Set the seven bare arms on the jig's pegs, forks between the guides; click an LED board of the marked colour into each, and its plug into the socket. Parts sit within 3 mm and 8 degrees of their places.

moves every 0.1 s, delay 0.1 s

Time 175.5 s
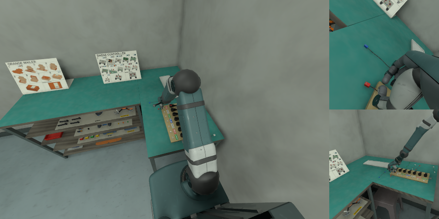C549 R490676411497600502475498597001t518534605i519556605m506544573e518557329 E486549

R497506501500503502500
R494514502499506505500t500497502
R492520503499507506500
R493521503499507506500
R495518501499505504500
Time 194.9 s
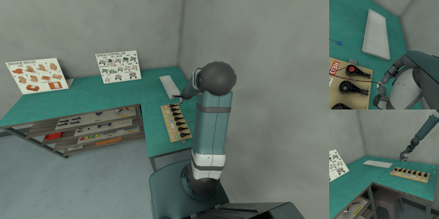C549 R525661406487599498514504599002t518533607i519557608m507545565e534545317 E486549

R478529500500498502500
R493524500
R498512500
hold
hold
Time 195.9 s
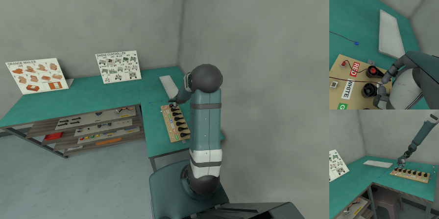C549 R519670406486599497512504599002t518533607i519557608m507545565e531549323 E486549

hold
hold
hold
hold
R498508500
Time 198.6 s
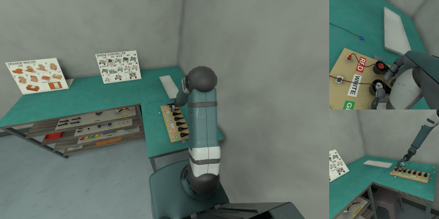C549 R518678406486599498511504599009t518529607i518565608m506544574e530553327 E486549

R499488498507498499500
R499489497511496498500
R499492497513496498500
R498495498513496498500
R498496497513496498500
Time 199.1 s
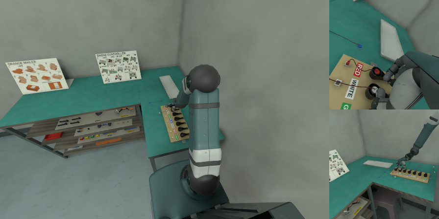C549 R517673405488598513505487599009t518529607i518565608m506544574e530550324 E486549

R498496497513496498500
R499496497514496497500
R499497498511497498500
hold
hold
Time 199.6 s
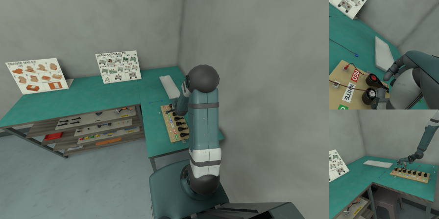C549 R517670405490594534499466594009t518529607i518565608m506544574e530551325 E486549

R500500500500500500500
hold
Rt499502502i501498501m499500498
hold
Rt500505500m499500498
Rt500505499i501498501m500500498
Rt501505499m500500498
Rt501505499m500500498
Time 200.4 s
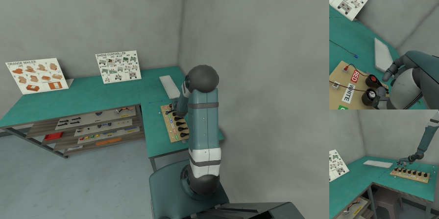C549 R517670405490594534499466594004t518533608i519563609m505544572e530551325 E486549

Rt501505499i501498501m500500498
Rt501505499
Rt500505499m500499498
Rt500505498i500498500
Rt500505498i500498500
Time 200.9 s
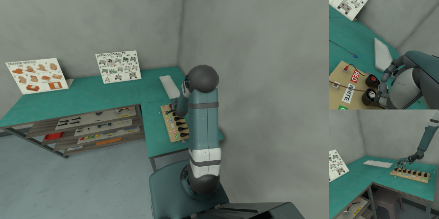C549 R517670405490594534499466594000t519541606i520560611m505543568e530551325 E486549

Rt501505498m500499499
Rt501505498i501498500m500499499
Rt504505499i501503503m500499500
Rt519511500i501523509m500496514
Rt534523495i503556505m500521549
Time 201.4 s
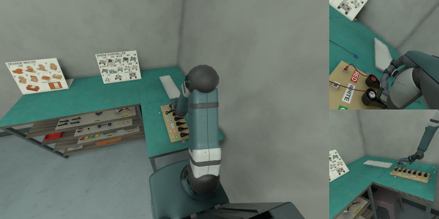C549 R517670405490594534499466594000t521548604i521560613m505542568e530551325 E486549

Rt537534486i504571490m499575555
Rt525541475i505560478m499607524
Rt503539472i503528484m499588492
Rt495525479i501510492
Rt495511489i499498502m500510492
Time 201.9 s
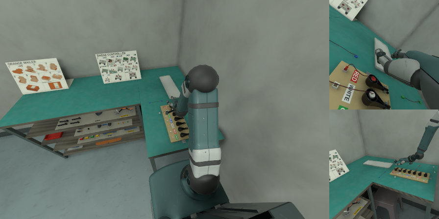C549 R517670405490594534499466594027t563598579i526638602m504642613e530551325 E486549

Rt498493505i494478517m500479512
Rt495477513i490445527m500431514
Rt484463514i493421520m501404481
Rt471455503i497431507m502423454
Rt472463496i500463498m502464454
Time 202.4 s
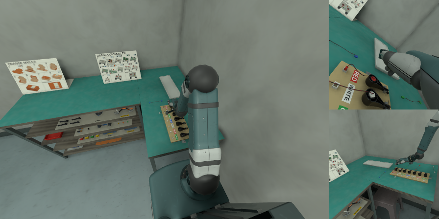C549 R517670405490594534499466594000t548577588i517576629m505561612e530551325 E486549

Rt480476494i500488498
Rt490489497i500498499m500499492
Rt495495497i500498499
R500504500t497497498i500496499m500500498
R501511499i500496499
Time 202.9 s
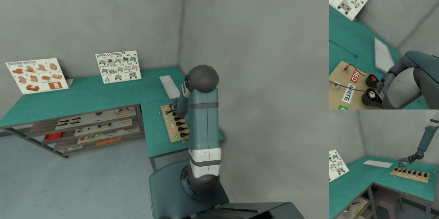C549 R517670405490594534499466594000t522546581i517551625m506544575e530551325 E486549

R501515499i501496499
R501514500i500498499
R500511500
R500512499i500502501
R500516499i499503501
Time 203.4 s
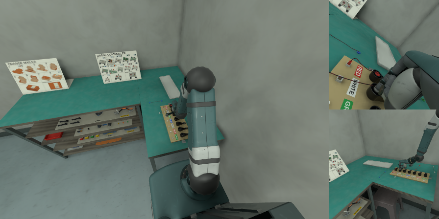C549 R517675405490593535499465594000t521544580i517548624m506544574e529555330 E486549

R500520500
R500521500i500499500
R500521501i500502501
hold
Ri500501500
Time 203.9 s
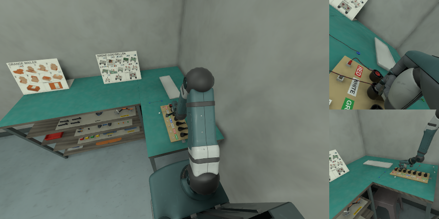C549 R517676406490592537499463593000t521544580i517548624m506544574e529556331 E486549

hold
R500516501
R500507500i500499500
R499496501493499499500
R497485502488498497500i500497499
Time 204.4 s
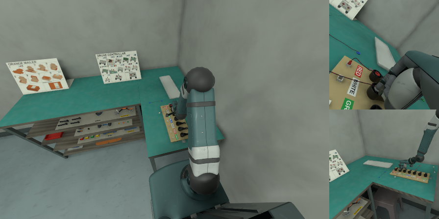C549 R517675405490593535499464593000t521544580i517549625m506544574e529555329 E486549

R495478502485496495500i500499500
R495481501482495494500
R496489501485496496500
R498495501492498498500
hold
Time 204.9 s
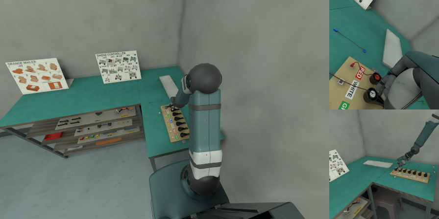C549 R515668404496599511491489599000t521544580i517547624m506544574e529547320 E486549

hold
hold
Rt500500502i499504501
Rt500499515i498518504
Rt497483537i497539504
Rt495456542i497552500
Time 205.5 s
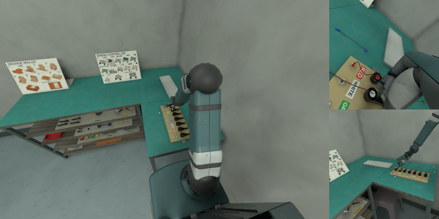C549 R515668404497600509491491599000t520543596i516561628m506544574e529547320 E486549

Rt495446527i500545496
Rt497460509
Rt499479498i501511497
hold
hold
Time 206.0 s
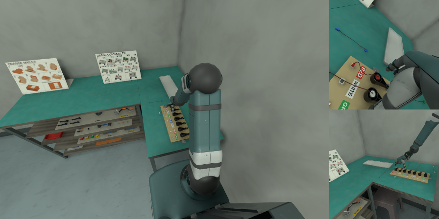C549 R515668404497600509491491599070t515489623i515606624m506544574e529547320 E486549

R486501498499497500500t500514501i500489502
R470503495498494500500t500516501
R454505491496490499500t500514499i500487501
R447508488495489499500t500509493i500489493
R460516490497492500500t500511486i499490490
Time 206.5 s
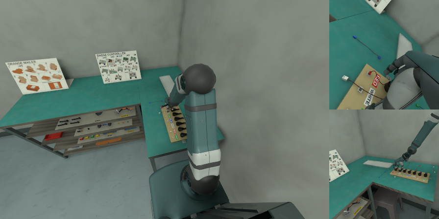C549 R499670401497600503478496598045t516506623i515589625m506544574e523548320 E486549

R480522495499496500500t500510484i500489482
R493517498t501511488i501490487
Rt501512494i501490492
Ri501490499
Rt501511499i501488500
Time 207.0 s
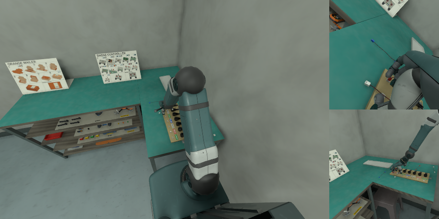C549 R494676399497600502475497597019t517523607i517572608m506544574e520552324 E486549

Rt501507500i501490500
Ri501495500
Rt500503500i500497500
Rt499495499i500497499m500500499
Rt500497498i501495498m500500497
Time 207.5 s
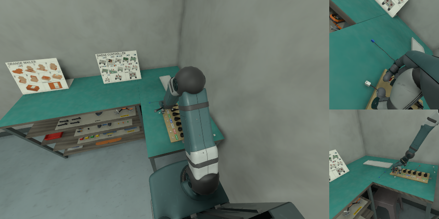C549 R493676399497600502475497597008t517530607i518563608m506544574e520552324 E486549

Rt500499500i500499500m500500501
Rt500502500i500499500m501500500
Rt500504501i499502501m500500502
R499503501500501501500t500501500i500499500
R496510502499504503500i500501500
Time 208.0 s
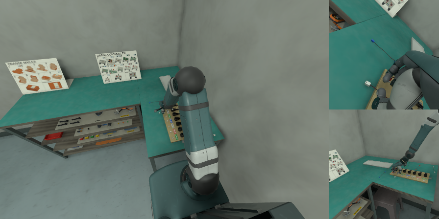C549 R493676399497600502475497597007t517530606i518561608m507543574e520552324 E486549

R493517504498506506500t500501500
R491520505499507507500
R492520504499506506500
R496517501
R499511501500501501500
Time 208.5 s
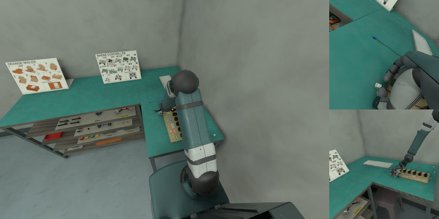C549 R490685401488599500485498599006t517531606i518562608m506543574e517558329 E486549

R500505500
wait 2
Rt501502500i500498500
Rt500504500i500495500
hold
Rt500504501i500495500
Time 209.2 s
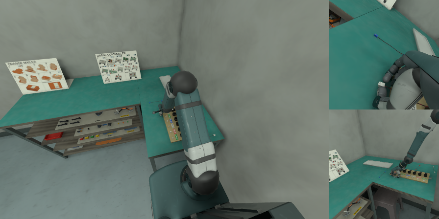C549 R489687401488599501486498599002t517534606i518559608m506543574e516559331 E486549

Ri500495500
hold
Rt500498500i500500499
Rt500500498i500498498m500500499
Rt501502498i501496498m500500497
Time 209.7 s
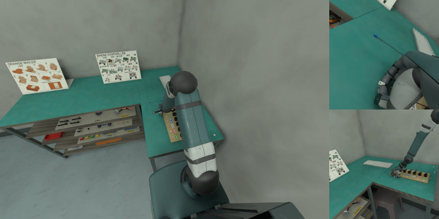C549 R489687401488599501486497599000t517536606i519556608m506543574e516560331 E486549

Rt501503498i501495498
Rt501504499m500500497
Rt501505499i501496499m500500497
Rt500505499m500500497
Ri500495498m500500497
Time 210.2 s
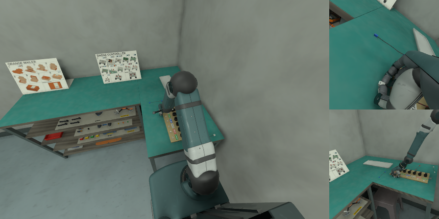C549 R489687401488599501486497599000t518536605i519554607m506544570e516560331 E486549

Ri500495498m500500497
hold
Rt501505498m500500497
hold
R500496500
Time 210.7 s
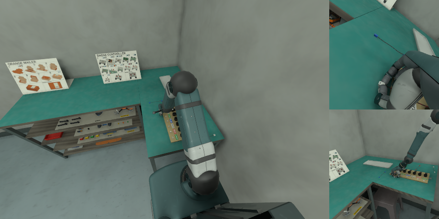C549 R489687401488599501486497599000t518536606i519554608m506544565e516559331 E486549

R500489500m500501498
R504485501502496497500
R510486502504491492500
R515492504505485486500
R519497506506480482500
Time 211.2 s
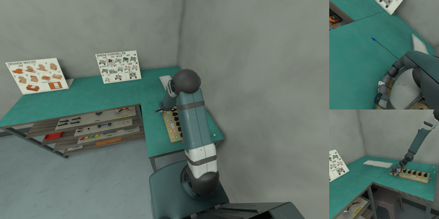C549 R492682402495600504477495597000t518536606i519554608m506545563e518556328 E486549

R522499506507478480500
R522500505507479481500
R516503502505485485500
R510507501503491492500
R505507501
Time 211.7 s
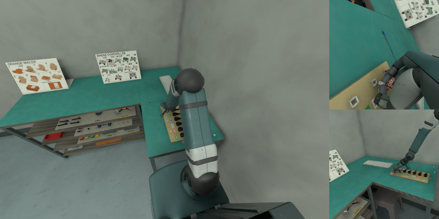C549 R503682404522596518445497583000t518536606i519554608m506545563e521556329 E486549

R502504500500499499500
hold
hold
R499500500
R498501500500501501500
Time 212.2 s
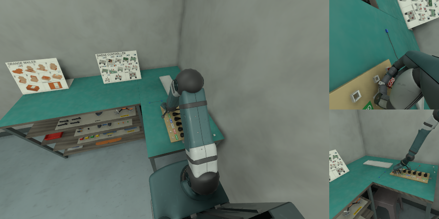C549 R503683405524595519443498582000t518537606i519554608m506545563e521557330 E486549

R497501499499502502500
R498500499498503503500
R498500499498504503500
R498500499498504503500i501494497
R498500499499503502500
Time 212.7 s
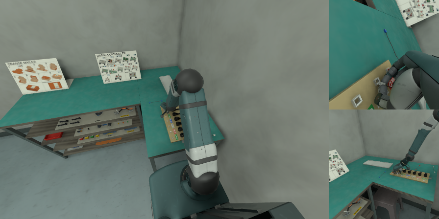C549 R502683404520597515447498585000t517537606i519554608m506545563e521557330 E486549

R498500499
R497500499500501501500
R497500499
R498500499
R498500499
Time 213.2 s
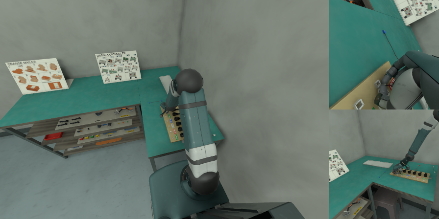C549 R501683404518597514449497586000t517536606i519554608m506545563e520557329 E486549

R498500499499500500500
R499500499499501501500
R501498500498506504500t502506497
R503497499497511507500
R503496499496513509500
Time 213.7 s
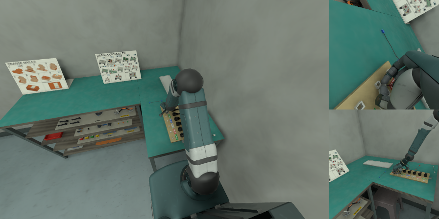C549 R501683403514599510456497590000t516536606i519554608m506545563e521556329 E486549

R503496499496513509500t502505498
R503498500497514509500i501495497
R502499499497513510500
R501500499498509506500
hold
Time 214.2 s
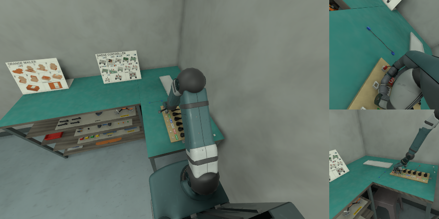C549 R501682402500600502477498597000t517536606i519554608m506545563e522555328 E486549

hold
hold
hold
hold
hold
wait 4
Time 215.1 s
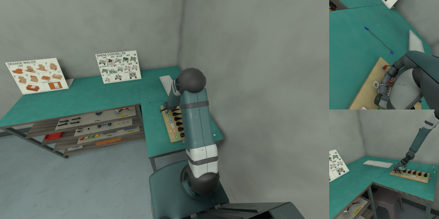C549 R502682402500600502478498598000t517536606i519554608m506545563e522555328 E486549

Rt501504499i501496498m500500501
Rt501503499i501497498m500500502
Rm500500503
hold
R498500499
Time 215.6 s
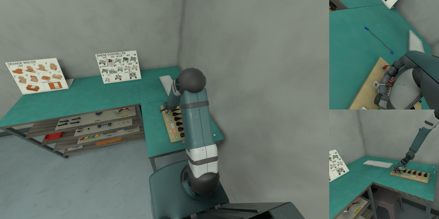C549 R502682402500600502478498598000t517536606i519554608m506545565e522555328 E486549

R496500499500500501500
R495501499
R497502499i500496498
R498503499
R499504500
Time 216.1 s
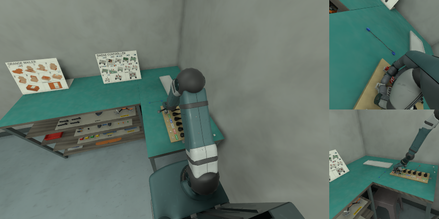C549 R500682402499600502478498598000t517536606i519554608m506545566e521556329 E486549

R499503500
R498502499t501504498
R498502499500500501500t501505498i501496498m500500499
R497502499i501495498m500500498
Rt501506497i501494497
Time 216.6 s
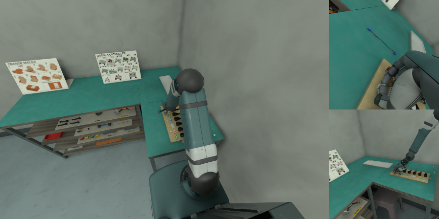C549 R499683402498600502478497598000t517536606i519554608m506545566e521556329 E486549

R498502499t501507497m500500498
hold
hold
hold
hold
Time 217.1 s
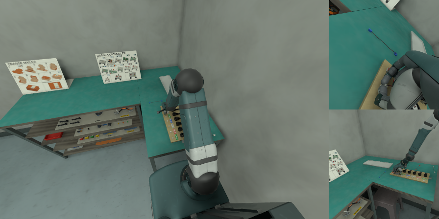C549 R498683402498600502478497598000t517536606i519554608m507545563e521556329 E486549

hold
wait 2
R501501500t502505498i501496498m500500501
Rt501501499i500501499m500499505
R502500500t501497500i499506499m500501508
R502499500t501496501i499508500m500499510
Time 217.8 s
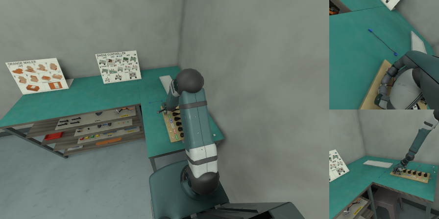C549 R499683402498600502478497598000t517536606i519555608m507544566e521556329 E486549

R501497501500501500500t501496501i499507500m499500509
R501496501500501501500t500498500i499503500
R502495500500501501500m499500504
Ri500499500m500500502
hold
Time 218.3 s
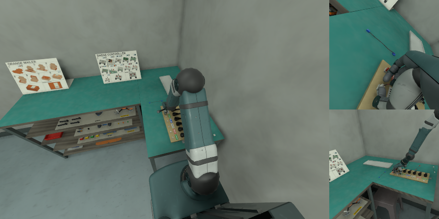C549 R499681402497600502480497598005t518532606i518562608m506543576e521555328 E486549

hold
Rt500505500i501495500m500500498
hold
Ri500495500
Ri500495500
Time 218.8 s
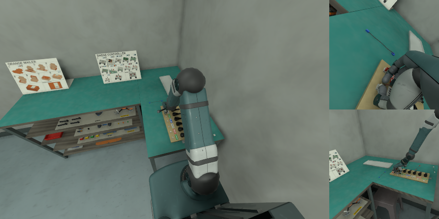C549 R499681402497600502480497598000t518536606i519558608m506543575e521555328 E486549

Ri500495500
Rt500497500i501495500
Rt500502498i501496497
Rt502513492i503487491m500500498
R500500500t503522486i504481485m500500497
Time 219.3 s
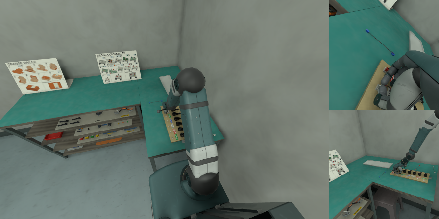C549 R499681402497600502480497598000t518536606i519554608m506543574e521555328 E486549

Rt503525483i505478482m500500497
Rt504525483m500500497
Rt504525482i506477481m500500497
Rt504526481m500500497
Rm500500497
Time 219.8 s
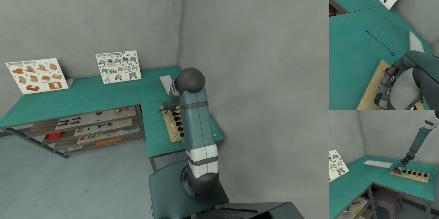C549 R499681402497600502480497598000t517536607i519553609m506543569e521555328 E486549

hold
Ri506476480m500500497
R500504500
R500507500t504527480i506476479m500500497
R500510500
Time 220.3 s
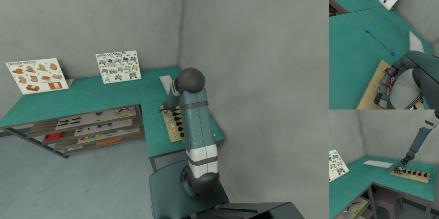C549 R499681402497600503480497598000t517536607i519553609m506543565e521555329 E486549

R500513500
R500513500499500500500m500501499
hold
hold
R500508500t504524484i505478482
R500504500t502513492i502490491m500500504
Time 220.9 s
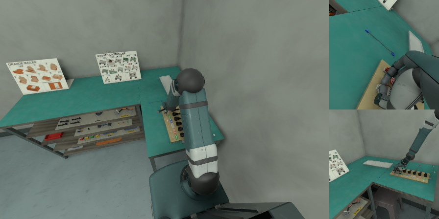C549 R499682403497600503480496598000t517536606i519554609m506544563e521556329 E486549

R500502500t500499499i499506498m500500506
R500500500t500493501i498512499m500500506
Rt499490503i497513500m500500506
R499498500t500492502i499508501m500500505
R496497499500499500500t500497499i500502500m500499504
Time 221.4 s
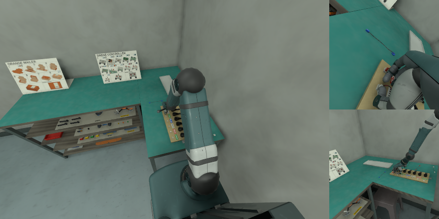C549 R499682402497600502480497598010t517529607i517565608m506544571e521555328 E486549

R492495498500498500500t500500499m500500502
R491484497500498500500t500501499
R493473499
R506469510500500499500
R520473523500501497500
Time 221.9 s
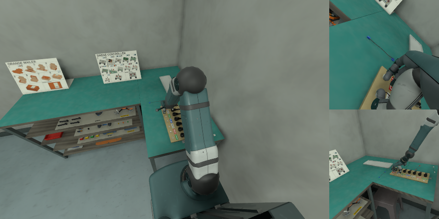C549 R496673401497600502477497597011t517528606i518566608m506544574e522550323 E486549

R535485534500503496500
R544495540500504495500
R550500540500504495500
R553500538500504495500
R556500535500504495500
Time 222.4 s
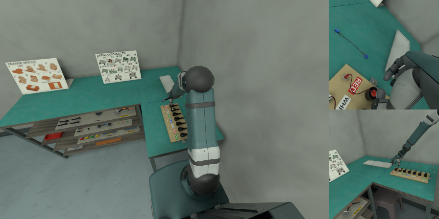C549 R514668418504600502482499598011t517529606i518566608m506544574e528553327 E486549

R557500533500503495500
R558500530500503495500
R559500528499503495500
R561500525499503495500
R562500522499503495500
